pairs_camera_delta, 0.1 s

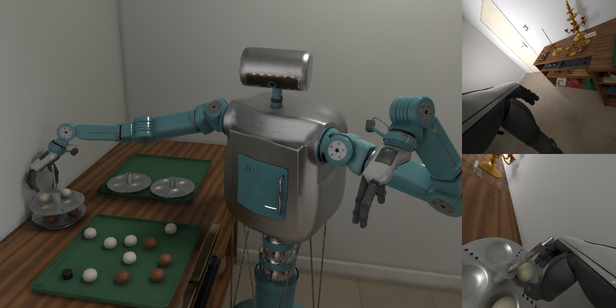R -687 121 1548, -2 92 38, -85 18 -49, 44, tips 15 17 124, 21 76 125, 5 77 126. L 297 116 888, -2 92 38, 65 -28 71, 96, tips 15 12 123, 21 -106 124, 4 -106 125. Base. Camera 841, 2 -92 -38

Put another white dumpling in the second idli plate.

R: position x=+20 y=-31 z=+29 rotation rx=+0.1 ry=-6.7 rz=-2.8 grip=+2 thumb thumb_x=+0 thumb_y=-1 thumb_z=+0 index index_x=+0 index_y=+1 index_z=+0 middle middle_x=+0 middle_y=+1 middle_z=+0 | L: position x=+0 y=+0 z=+0 | base forward=+0 left=+0 turn_left=+0.0
